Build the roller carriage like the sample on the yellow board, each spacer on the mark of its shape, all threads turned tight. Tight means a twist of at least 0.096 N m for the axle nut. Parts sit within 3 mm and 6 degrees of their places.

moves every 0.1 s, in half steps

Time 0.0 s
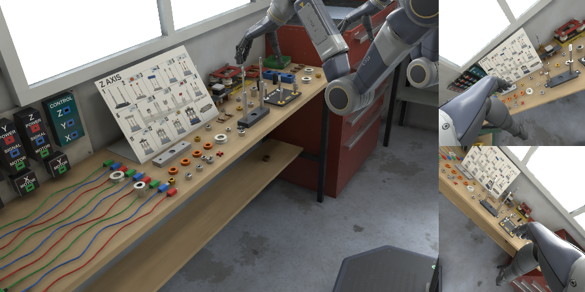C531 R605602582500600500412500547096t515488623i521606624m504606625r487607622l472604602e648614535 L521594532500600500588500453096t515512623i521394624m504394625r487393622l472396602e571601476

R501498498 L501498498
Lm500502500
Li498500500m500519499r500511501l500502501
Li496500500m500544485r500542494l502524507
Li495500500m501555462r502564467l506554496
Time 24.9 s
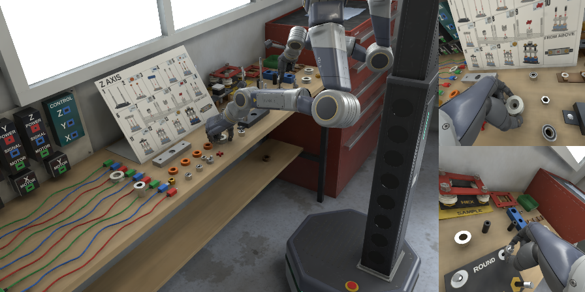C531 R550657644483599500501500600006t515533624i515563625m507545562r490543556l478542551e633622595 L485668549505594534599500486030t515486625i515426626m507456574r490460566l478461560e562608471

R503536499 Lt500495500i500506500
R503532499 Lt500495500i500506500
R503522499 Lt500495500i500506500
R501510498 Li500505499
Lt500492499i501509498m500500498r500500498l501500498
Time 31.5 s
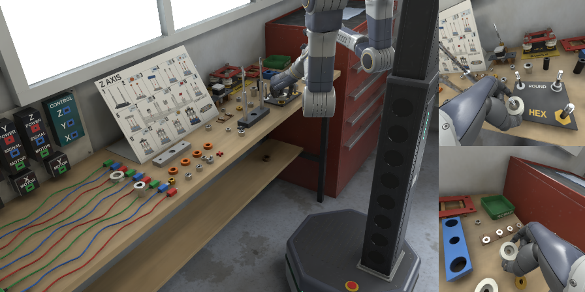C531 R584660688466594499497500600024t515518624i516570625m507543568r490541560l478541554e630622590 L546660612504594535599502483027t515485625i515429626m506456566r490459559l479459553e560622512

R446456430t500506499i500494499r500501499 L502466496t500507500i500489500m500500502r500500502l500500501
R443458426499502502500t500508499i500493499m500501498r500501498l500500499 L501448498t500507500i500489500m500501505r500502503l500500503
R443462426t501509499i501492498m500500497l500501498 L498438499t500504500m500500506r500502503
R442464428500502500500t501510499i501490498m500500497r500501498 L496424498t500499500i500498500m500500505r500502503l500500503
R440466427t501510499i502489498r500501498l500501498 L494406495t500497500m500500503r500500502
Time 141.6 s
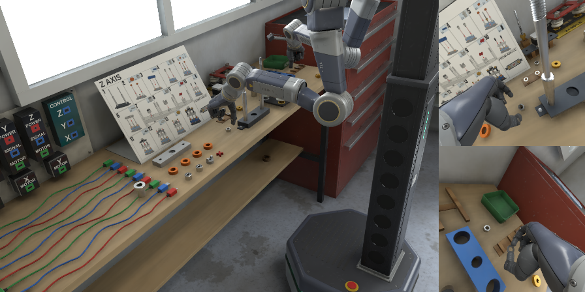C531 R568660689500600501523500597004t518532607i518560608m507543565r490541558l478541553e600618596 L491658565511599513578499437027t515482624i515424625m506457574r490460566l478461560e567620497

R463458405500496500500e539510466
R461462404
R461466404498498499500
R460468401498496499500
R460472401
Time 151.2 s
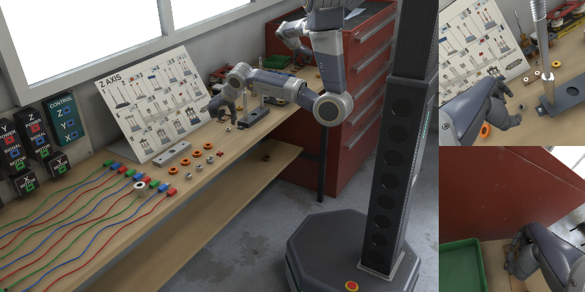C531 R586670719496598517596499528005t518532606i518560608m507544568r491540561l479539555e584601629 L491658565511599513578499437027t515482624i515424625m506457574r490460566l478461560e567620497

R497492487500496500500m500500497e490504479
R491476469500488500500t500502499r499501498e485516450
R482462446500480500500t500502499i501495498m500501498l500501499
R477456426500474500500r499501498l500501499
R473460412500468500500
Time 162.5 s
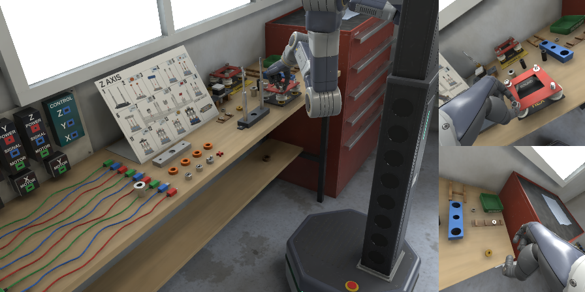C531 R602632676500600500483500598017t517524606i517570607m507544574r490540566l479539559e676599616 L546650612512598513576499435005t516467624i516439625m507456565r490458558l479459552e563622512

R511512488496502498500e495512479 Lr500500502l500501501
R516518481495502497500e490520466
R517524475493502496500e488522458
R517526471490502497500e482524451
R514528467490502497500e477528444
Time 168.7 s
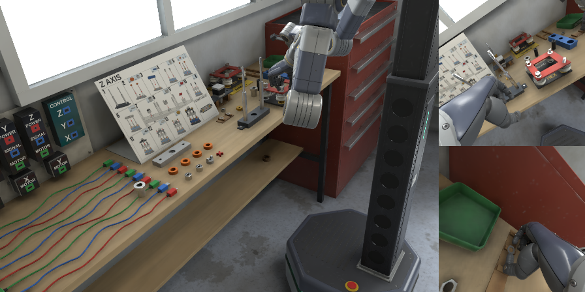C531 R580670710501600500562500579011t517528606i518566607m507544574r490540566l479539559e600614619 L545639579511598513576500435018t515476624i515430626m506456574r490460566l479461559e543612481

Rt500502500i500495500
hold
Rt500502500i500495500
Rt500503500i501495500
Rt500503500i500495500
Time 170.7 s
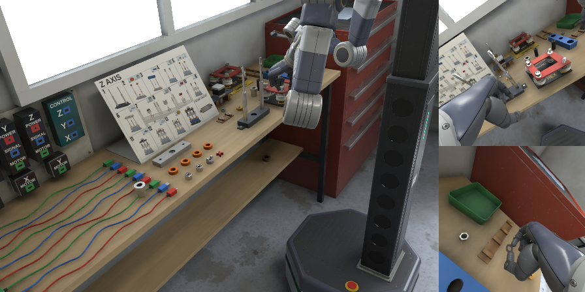C531 R577660691501600501547499588004t518532606i518559608m507544567r490541559l478541554e609620605 L545639579511598513576500435018t515476624i515430626m506456574r490460566l479461559e543612481

R481472405497478501500
R481474405499478502500i501497499
R482474403500478500500t500502499i501496499m500500499
R482474403498478499500t500503498i501495498m500500498r500501499l500500499
R482476403498478499500
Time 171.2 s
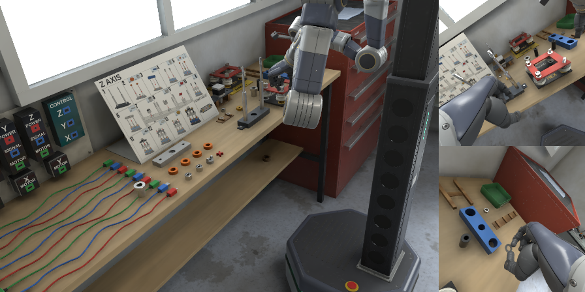C531 R572653665501600501527499596003t518533606i519558608m507544566r490542559l478541553e626622596 L545639579511598513576500435018t515476624i515430626m506456574r490460566l479461559e543612481

R482476403498478499500m500500498r500501498
R481478405499478502500
R482482406499478502500
R485488414498480499500
R486496426498484499500
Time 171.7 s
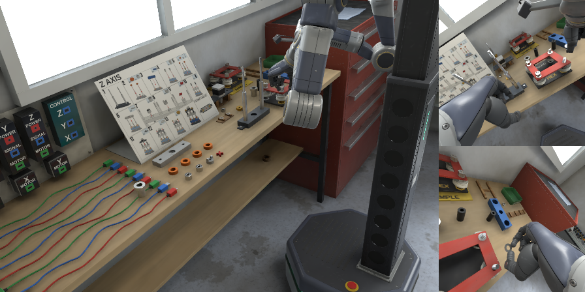C531 R567648640500600501507499600002t518533606i519558607m507544565r490542558l478541553e637621594 L545639579511598513576500435018t515476624i515430626m506456574r490460566l479461559e543612481

R489504443500486500500
R494508459500490500500t500502499i500497499
R496504478t500501499
R499500493497498501500i500498499m500500502r500499501
Rr500499502l501500501
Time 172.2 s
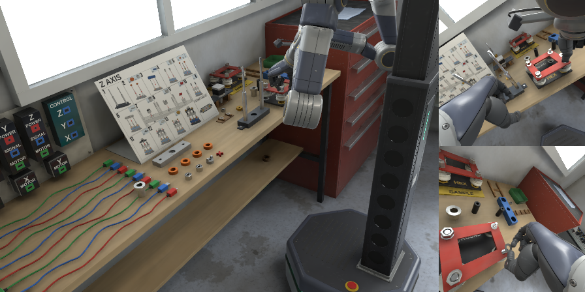C531 R565649633500600500501500600002t518534606i518558608m507544566r490542558l478541553e639621595 L545639579512598513576500435018t515476624i515430626m506456574r490460566l479461559e543612481

Rm500500502
R503500499m500500502l501500502
hold
R504504500504500497500
R509512500507500495500
R509514500507500495500
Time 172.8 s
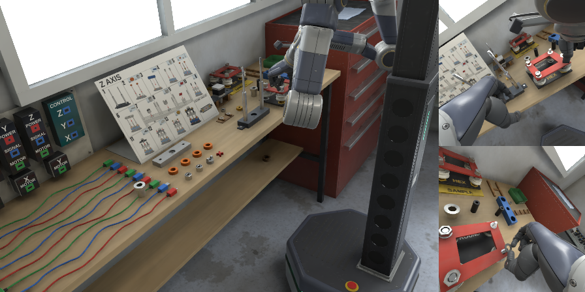C531 R566650633502600503500497600002t518534606i518558608m507544568r490541560l479541555e640621595 L544639579511598513576500435018t515476624i515430626m506456574r490460566l479461559e543612481

R506512501
R504512500501500498500
R503512499
R503512499
R503514499
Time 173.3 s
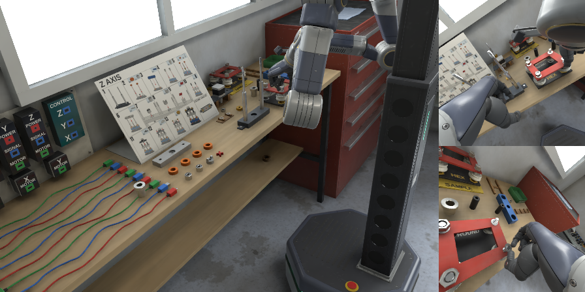C531 R567654633504600504500496600002t518534606i518558608m507544568r490541560l479541555e641620595 L544639579511598513576500435018t515476624i515430626m506456574r490460566l479461559e543612481

R501512498
R501508498
R501504498
R503502499
hold
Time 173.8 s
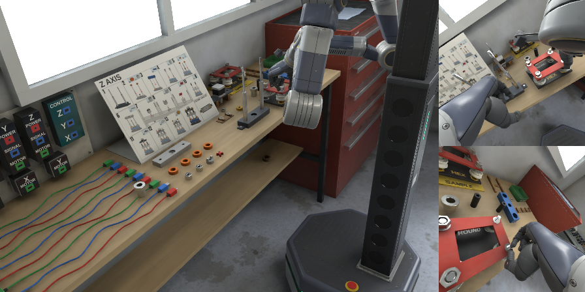C531 R567656633504600504500496600002t518534606i518558608m507544568r490541560l479541555e642620595 L544639579511598513576500435018t515476624i515430626m506456574r490460566l479461559e543612481

hold
hold
R500500500t500500501i500499499
R500498500497500501500t499500500i500499500
R503478499t500498500i500502500
R502460501497498501500t500496501i499503500
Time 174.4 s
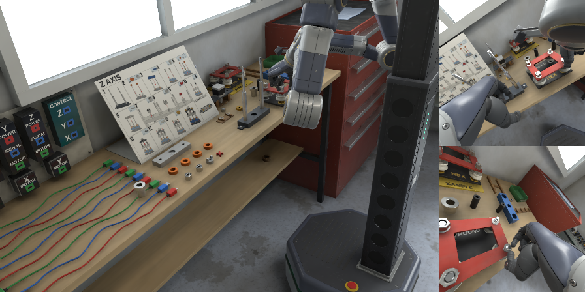C531 R567653633504600503500497600004t517532606i518558608m507544568r490541560l479541555e641620595 L544639579511598513576500435018t515476624i515430626m506456574r490460566l479461559e543612481

R498464513498494499500t500495501i499506500
R496476525498490499500t500492500i499510500m500500502r500500502l500500502
R496486530497486501500t500495499m500499505r500498503l500498503
R495494527497486501500r500498503
R499496515m499500504r500499503l500499503
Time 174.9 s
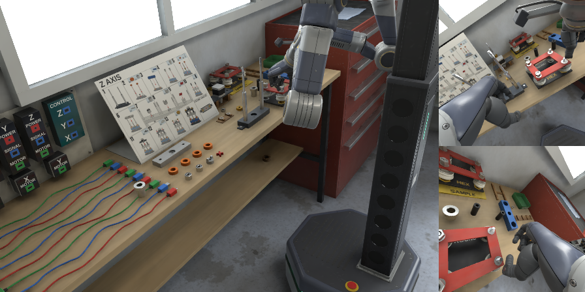C531 R565649639504600501490500599016t518525606i517569608m507543573r490540563l479539558e639621594 L545639579511598513576500435018t515476624i515430626m506456574r490460566l479461559e543612481

hold
Rr500500502
Rr500500502
hold
Rt500497505i499504506
Rt500488514i497515515
Rt501475517i497528516
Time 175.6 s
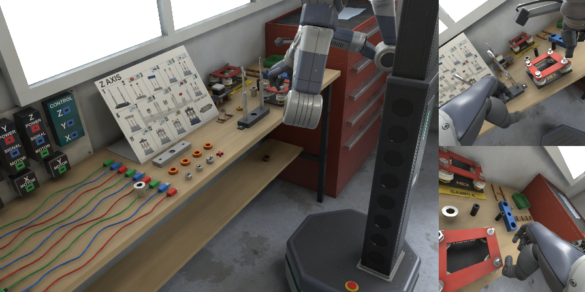C531 R565648640503600501490500599023t518521612i516575615m506544574r490540566l479539559e639621594 L545639579511598513576500435018t515476624i515430626m506456574r490460566l479461559e543612481

Rt501469512i500530509
Rt500475504i501519501
Rt497487499i501508499
Rt497495499
hold
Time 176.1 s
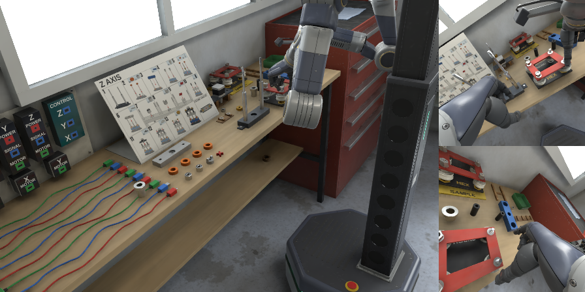C531 R565649639504600501490500599071t516488623i515606624m506544574r490540566l479539559e639621594 L545639579511598513576500435018t515476624i515430626m506456574r490460566l479461559e543612481

R501498503500498500500t499508501i500496501
R498492517500492500500t499513502i500489502
R495488533499484502500t500515501i500488501
R492488547499476502500i500492499
R490492560502470501500t500505500
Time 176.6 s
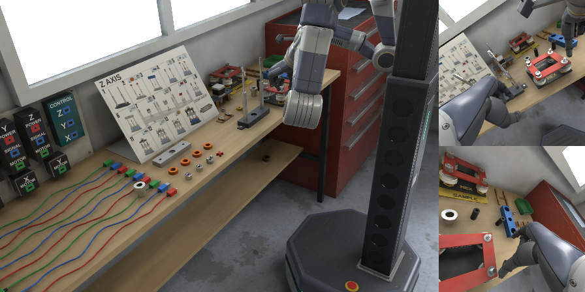C531 R564647646503600501478500598050t515502626i515591626m506544574r490540566l479539559e638621593 L545639579511598513576500435018t515476624i515430626m506456574r490460566l479461559e543612481

R488500568502466501500i500492499
R485506573499464502500t500501498i500488500
R485510578499464502500t500508499i500487500
R485514578501462503500t500510500i500495500
R485516578501462503500t500511500i500497500
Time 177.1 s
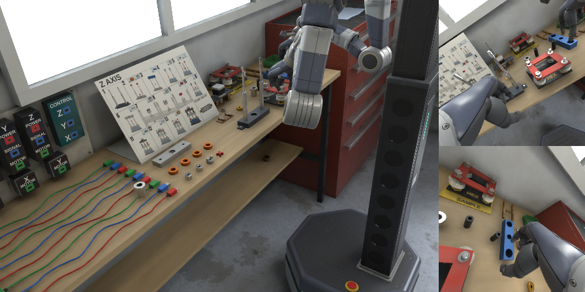C531 R559649667502600501446500584035t515511624i515577625m506544574r490540566l479539559e627622595 L544639579511598513576500435018t515476624i515430626m506456574r490460566l479461559e543612481

R486518580501462503500t500501500i500496500
R486520580502462501500t500503499i500491499m500500497r500500497l500500498
R485520578500462500500t500503500i500499500m501500500r500501500l501500500e426486550
R485518573499464502500t500505500i500498500r500501500
R485516569501466503500t500502500i500504500m500500502l500500501
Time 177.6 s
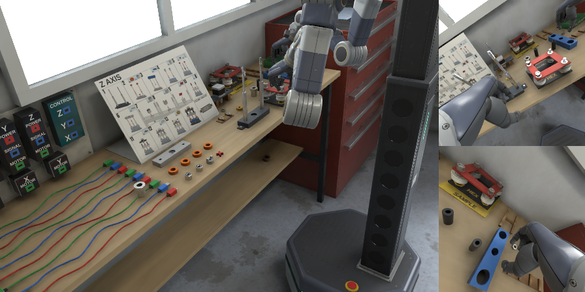C531 R555654689500600500420500560026t515517624i515573625m507544573r491540565l479539559e608619607 L545639579511598513576500435018t515476624i515430626m506456574r490460566l479461559e543612481

R489514562502468501500i500502500
R491510554502472501500
R493508541500478500500
R495506531500484500500
R496502516
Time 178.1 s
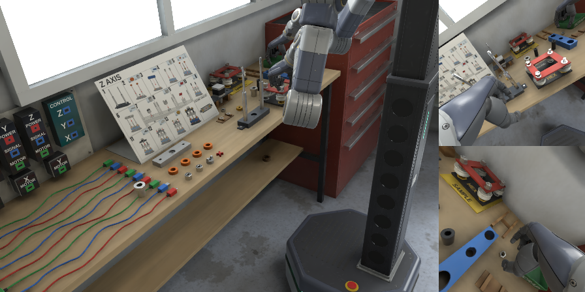C531 R552658703500600500408500539026t515518624i515575625m506544574r491541566l479539559e599612623 L545639579511598513576500435018t515476624i515430626m506456574r490460566l479461559e543612481

hold
hold
hold
R504518497500494500500t500504500i500497500
R504536497500490500500i500496500
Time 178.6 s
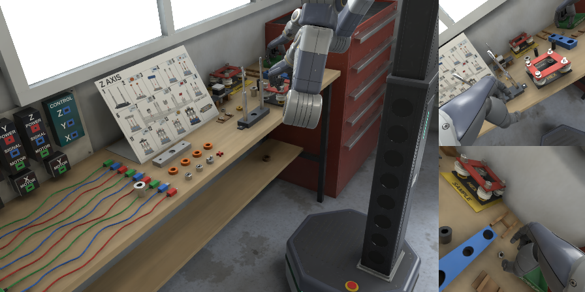C531 R552660704500600500407500537026t515518624i515575625m506544574r491541566l479539559e599612624 L545639579511598513576500435018t515476624i515430626m506456574r490460566l479461559e543612481

R503538499t500504500
R503534499502496501500t500504500i500496500
R501524498i500496500
R501514498t500503500i500496500
Rt500503500i500496500
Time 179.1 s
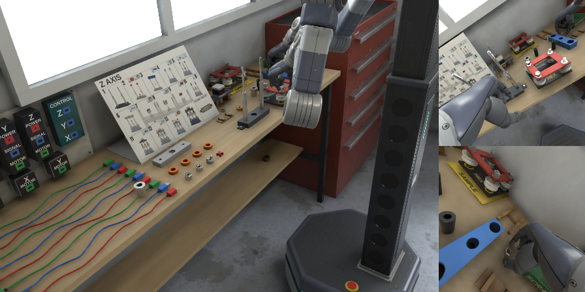C531 R552668704499600500406499533017t515524624i516569625m506544574r491541566l479539559e600612625 L545639579511598513576500435018t515476624i515430626m506456574r490460566l479461559e543612481

Rt499503500i499496500
Rt499504500i499496500
Rt500504500i500496500
Rt500504500i500495500
Rt500504500i500495500
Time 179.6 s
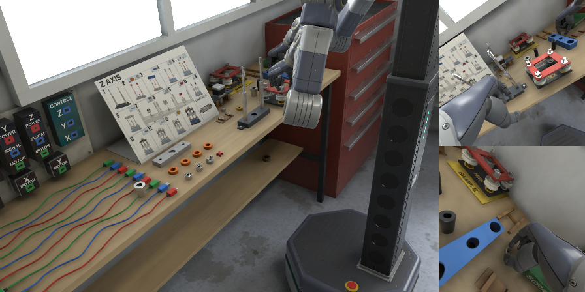C531 R552668704499600500406499534009t515529624i515563625m506544574r491541566l479539559e600612625 L545639579511598513576500435018t515476624i515430626m506456574r490460566l479461559e543612481

Rt500504500i500495500
R501500498t500504500i501495500
Rt500502499i500497499
Rt500506498i501493497m500500498r500500499l500500499
Rt501510497i502490496m500500497r499500497l501500497
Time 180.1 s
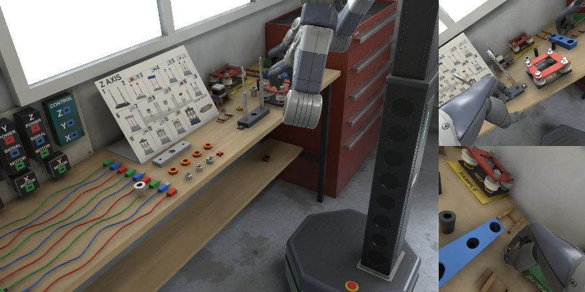C531 R552668704499600500406499534005t515531624i516560625m506544574r491541565l479539559e600612625 L545639579511598513576500435018t515476624i515430626m506456574r490460566l479461559e543612481

Rt501511497i502490497
Rm500500497r500500497l501501497
Rt501511497m500500497r500500497l501501497
Rm500500497
R502496496m500500497r500500497l500500498
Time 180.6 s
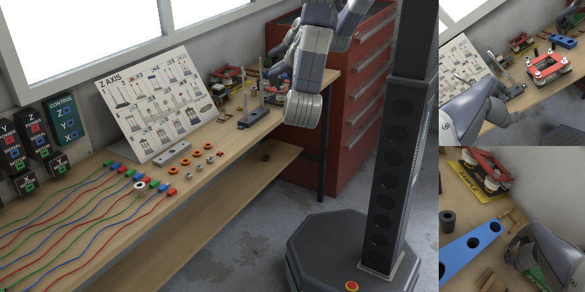C531 R552668704499600500406499534005t515531624i516559625m506544569r490541561l479540555e600612625 L545639579511598513576500435018t515476624i515430626m506456574r490460566l479461559e543612481

R504480484
R505462469m500500497r500501497l500500498
R504448448
R502440429t502511497m500500497l500501498
R498444416
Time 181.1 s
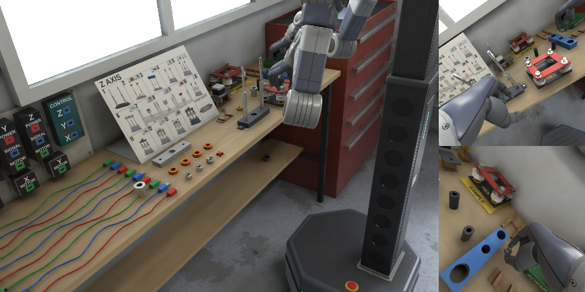C531 R553657693499600501406499534004t515532624i516559625m506544565r490541557l479540552e604616615 L545639579511598513576500435018t515476624i515430626m506456574r490460566l479461559e543612481

R493452407498502499500m500501498r500501499l500501499
R491458402
R492460400
R493466398
R494472401
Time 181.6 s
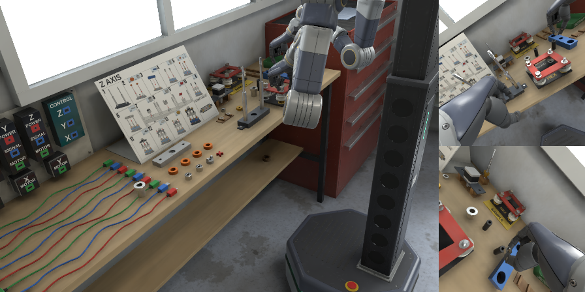C531 R550646666500600501406499535005t516532624i516559625m506545563r490542556l478541551e617621600 L545639579512598513576500435018t515476624i515430626m506456574r490460566l479461559e543612481

R495480408
R495490417
R497502436
R499508457
R500506478
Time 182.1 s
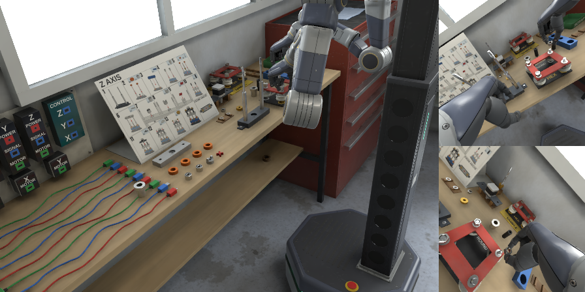C531 R549644646500600500406500535005t516532624i516559625m506545563r490542556l478541551e629622594 L545639579512598513576500435018t515476624i515430626m506456574r490460566l479461559e543612481

hold
hold
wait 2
R503498499
R503502499
R501510498
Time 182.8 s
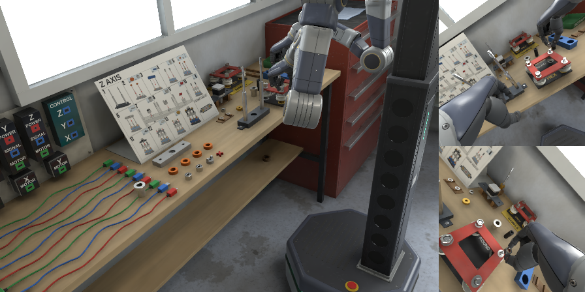C531 R549645645500600500406500534005t516532624i516559625m506545563r490542556l478541551e630622594 L545639579511598513576500435018t515476624i515430626m506456574r490460566l479461559e543612481

R501514498
R501512498
R501512498
R503516499
R503516499
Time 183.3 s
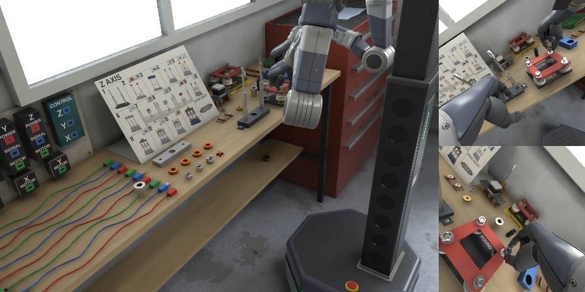C531 R549649645500600500406500534005t516532624i516559625m506545563r490542556l478541551e632622593 L545639579511598513576500435018t515476624i515430626m506456574r490460566l479461559e543612481

R502510501
R503504499
hold
hold
R501500498t502508498i501492497r500501499
Rt500503499i500497499r500501500
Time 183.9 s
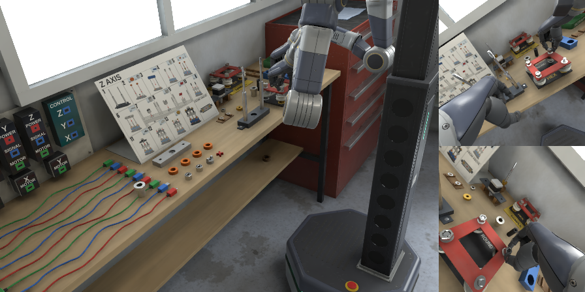C531 R549650645500600500406500534005t516532624i516559625m506545563r490543556l478541551e632622593 L545639579511598513576500435018t515476624i515430626m506456574r490460566l479461559e543612481

R503488499t500499500i500501500r500499500
R499476497500498500500t500498500i500502500r500499500
R485472490504486500500t500496500i500503500
R470478480507472499500t500492500i499509500m500500502r500499502l500499501
R460488473508462497500t500493500i499510500m500499506r500497503l501497503
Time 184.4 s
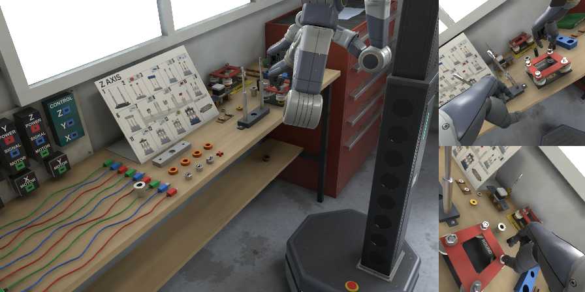C531 R544645642500600504402499520014t515526624i516566626m506545564r491541557l478540552e628622594 L545639579511598513576500435018t515476624i515430626m506456574r490460566l479461559e543612481

R454496468510456498500t500495500m500499504r500499506l500499505
R450502466511454501500m500498505l500499504
R452508467511454501500m500500505r500500503l500500503
R452512467511452501500t500499500m500500506r500500502
R452512467510452503500m500500502r500500502l501500502
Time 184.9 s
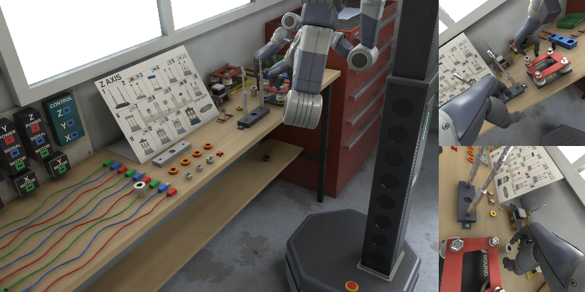C531 R530647634496599513403500475020t515523624i515572625m506544573r491540563l478539557e619622599 L545639579511598513576500435018t515476624i515430626m506456574r490460566l479461559e543612481

R452510467509454505500m500500502
R454510468511454505500r500500502l500500502
R453512465511454505500
R453512465510454507500r499500502
R454512463507452508500l500500501e458490508
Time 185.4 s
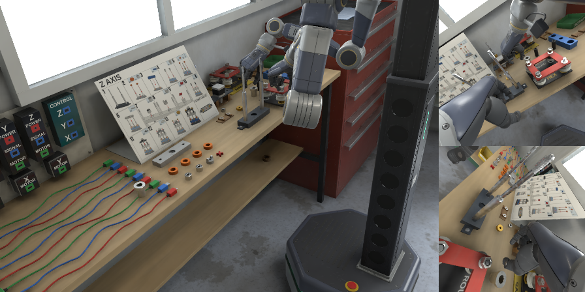C531 R516651625484597519424500435020t515523624i515572625m506543574r490540566l478539559e609620602 L544639579511598513576500435018t515476624i515430626m506456574r490460566l479461559e543612481

R454514463507452508500
R452514462506454510500
R453514465506454510500
R455516466506454510500
R455516466504454511500
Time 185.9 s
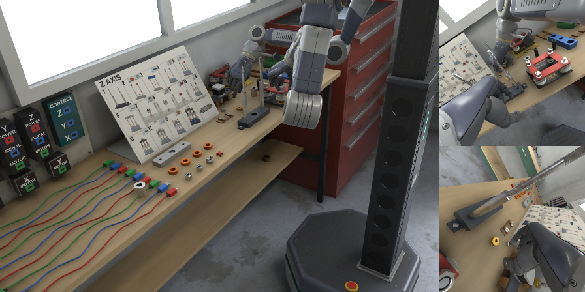C531 R501656614469594513460500408020t515523624i515572625m506543574r490540566l478539560e596616606 L544639579511598513576500435018t515476624i515430626m506456574r490460566l479461559e543612481

R457516469504456511500
R462514474502462510500
R471510478501470507500
R480506486502478505500
R490502493500488504500
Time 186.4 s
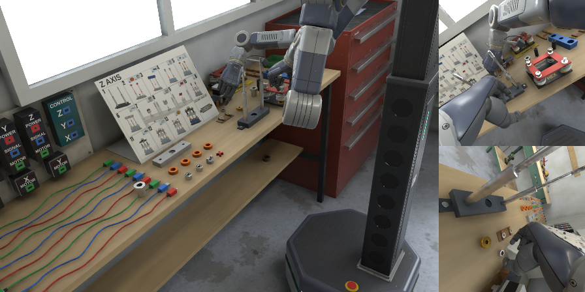C531 R492659608460591504489500401020t515523624i515572625m506543574r490540566l478539560e585609610 L544639579512598513576500435018t515476624i515430626m506456574r490460566l479461559e543612481

R499500497
hold
hold
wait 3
R504500502
hold
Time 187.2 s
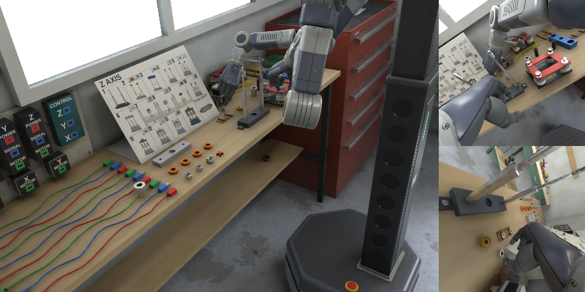C531 R492659608459591503490499401020t515523624i515572625m506543574r490540566l478539560e584608610 L544639579512598513576500435018t515476624i515430626m506456574r490460566l479461559e543612481

hold
hold
R496514500500498500500i500499500
R487530500t500505499i500494499m500500499r500500499l501500499
R487534500500498500500t500502500i500497500m499500500l501500500
R488530501i500498500
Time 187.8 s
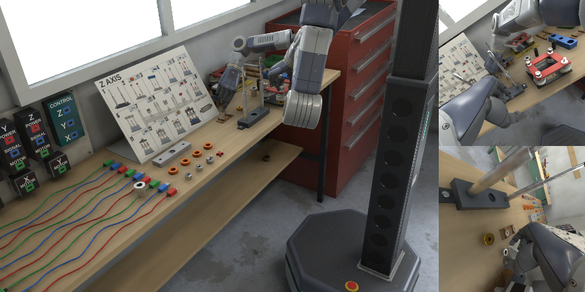C531 R490665608460591503491499400015t515525624i515568625m506543573r490540566l479539559e581605611 L544639579511598513576500435018t515476624i515430626m506456574r490460566l479461559e543612481

R491520500t500505500i500495499m500500499r500500498l500501499
R496512500502500501500t500499501i500499500m500500501r500500501l500501500
Rt500503499i500495499m501500500r501500500
R503500499t500499500i500502500m500500501r500500501l500500501
Ri500501500
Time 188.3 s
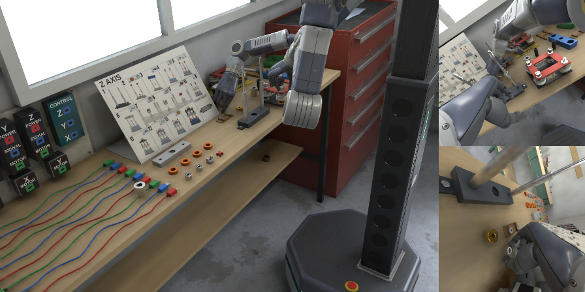C531 R488668608459591503491500400012t515527624i516566625m506543574r490540566l479540559e578603611 L544639579512598513576500435018t515476624i515430626m506456574r490460566l479461559e543612481

hold
Rt500502501i500498501
Rt500504501
Rt500504500i500496500
R503500499t500506500i500494500
Rt500506500i500494500
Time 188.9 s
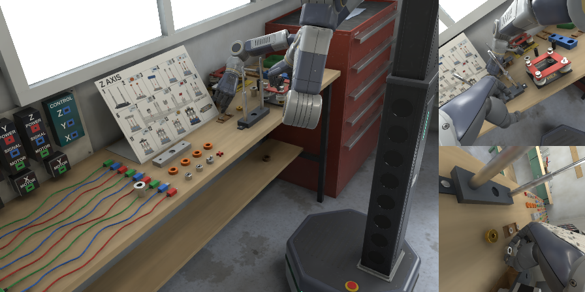C531 R488668608459591503491500400007t515531625i516563626m506543574r490540566l478539560e578603611 L544639579511598513576500435018t515476624i515430626m506456574r490460566l479461559e543612481

Ri500495500
Rt500502499i500496499
Rt501506497i501492497m500500498r500500499l501500499
Rt501511496i502488496m500500497r500500497l501500497
Rt501510497i502490497m500500497
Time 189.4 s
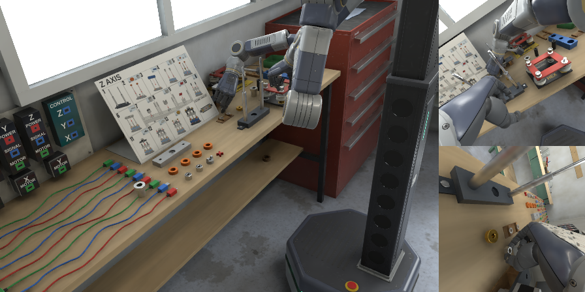C531 R488668608459591503491500400004t515533624i515561625m506543572r490540564l479540558e578603611 L544639579512598513576500435018t515476624i515430626m506456574r490460566l479461559e543612481

Rt500506498i501494498m500500497r500500497
Rt500504499i501496499m500500497r500500497l500500498
Rm500500497l500500498
Rm500500497r500501498l500500498
Rt500506499i500494498m500500497r500501498l500501498
R504496500t501508498i501492497
